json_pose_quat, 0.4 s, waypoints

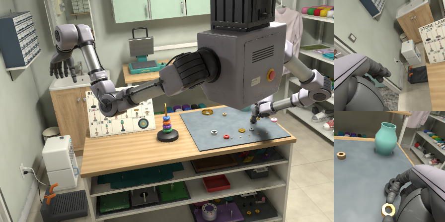R 306 -519 72, 31 19 -93, 43 -90 -4, 9, tips 15 28 108, 22 61 109, 5 44 68, -11 41 61, -27 39 55. L 593 425 535, 0 0 -100, -100 0 0, 96, tips 15 12 123, 26 -105 124, 5 -106 125, -16 -106 122, -40 -102 103. Base. Camera -663 881 901, 72 -56 -41, -64 -77 -8
{"right": {"position": [0.306, -0.519, 0.072], "rotation": [0.061, -0.960, -0.210, -0.174], "gripper": 0.009, "thumb": [0.015, 0.028, 0.108], "index": [0.022, 0.061, 0.109], "middle": [0.005, 0.044, 0.068], "ring": [-0.011, 0.041, 0.061], "little": [-0.027, 0.039, 0.055]}, "left": {"position": [0.593, 0.425, 0.535], "rotation": [0.000, -0.707, 0.707, 0.000], "gripper": 0.096, "thumb": [0.015, 0.012, 0.123], "index": [0.026, -0.105, 0.124], "middle": [0.005, -0.106, 0.125], "ring": [-0.016, -0.106, 0.122], "little": [-0.040, -0.102, 0.103]}, "base": [0.000, 0.000, 0.000]}

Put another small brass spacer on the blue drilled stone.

{"right": {"position": [0.392, -0.414, 0.120], "rotation": [0.099, -0.892, -0.412, -0.160], "gripper": 0.005, "thumb": [0.016, 0.031, 0.107], "index": [0.022, 0.057, 0.109], "middle": [0.005, 0.044, 0.069]}}
